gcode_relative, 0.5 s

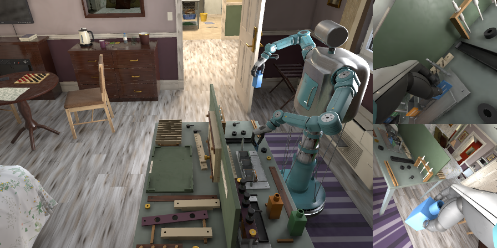R 334 -420 274, 0 0 -100, 91 42 0, 47, tips 15 15 125, 21 78 125, 4 78 125. L 485 252 88, 7 10 -99, -100 -1 -8, 1, tips 15 -38 125, 21 -54 125, 4 -54 126. Base. Camera 919 1518 1050, 0 -84 -54, -100 1 -2

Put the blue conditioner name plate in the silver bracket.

T1 G91 G1 X0.0 Y0.0 Z0.0 A0.0 B0.0 C0.0 S32.6
T2 G91 G1 X34.6 Y101.3 Z7.8 A2.7 B-1.8 C0.7 S0.0
